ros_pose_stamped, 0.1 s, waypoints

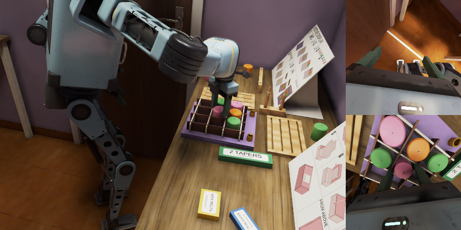R 373 -387 877, 1 0 -100, 13 -99 0, 58. L 138 196 638, 52 -16 -84, -18 -98 7, 110. Base. Camera -141 -1168 1447, 32 77 -55, 93 -37 3
right_pose: {position: {x: 0.3725, y: -0.3871, z: 0.8769}, orientation: {x: -0.998, y: -0.063, z: -0.004, w: 0.001}}
right_gripper: {position: 0.0575}
left_pose: {position: {x: 0.1377, y: 0.1957, z: 0.6376}, orientation: {x: 0.956, y: -0.078, z: 0.278, w: 0.061}}
left_gripper: {position: 0.1100}
base: {forward: 0.0000, left: 0.0000, turn_left: 0.000}

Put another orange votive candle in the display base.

right_pose: {position: {x: 0.3817, y: -0.3801, z: 0.9177}, orientation: {x: -0.998, y: -0.063, z: -0.003, w: 0.001}}
left_pose: {position: {x: 0.1386, y: 0.1961, z: 0.6378}, orientation: {x: 0.956, y: -0.078, z: 0.276, w: 0.062}}
base: {forward: 0.0001, left: -0.0001, turn_left: 0.000}
